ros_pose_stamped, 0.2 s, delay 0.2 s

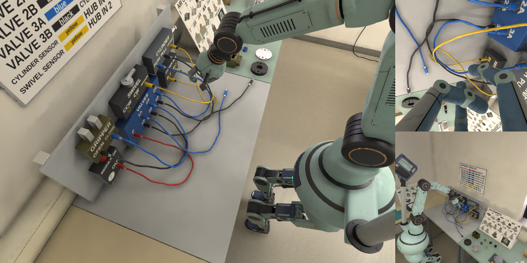R 484 -95 214, 35 -18 -92, 81 -42 40, 31, tips 0 29 102, 18 11 147, -18 10 147. Base. Camera 312 435 787, 17 -49 -86, -94 -34 1
pose: {position: {x: 0.4841, y: -0.0952, z: 0.2144}, orientation: {x: 0.837, y: 0.509, z: 0.106, w: 0.172}}
gripper: {position: 0.0313}
thumb: {thumb_x: 0.0000, thumb_y: 0.0287, thumb_z: 0.1020}
index: {index_x: 0.0184, index_y: 0.0110, index_z: 0.1467}
middle: {middle_x: -0.0181, middle_y: 0.0104, middle_z: 0.1468}
base: {forward: 0.0000, left: 0.0000, turn_left: 0.000}

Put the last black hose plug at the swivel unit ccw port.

pose: {position: {x: 0.4291, y: -0.1543, z: 0.1830}, orientation: {x: 0.907, y: 0.375, z: 0.072, w: 0.178}}
gripper: {position: 0.0312}
thumb: {thumb_x: 0.0000, thumb_y: 0.0286, thumb_z: 0.1019}
index: {index_x: 0.0183, index_y: 0.0109, index_z: 0.1467}
middle: {middle_x: -0.0181, middle_y: 0.0103, middle_z: 0.1469}
base: {forward: -0.0001, left: 0.0000, turn_left: 0.000}
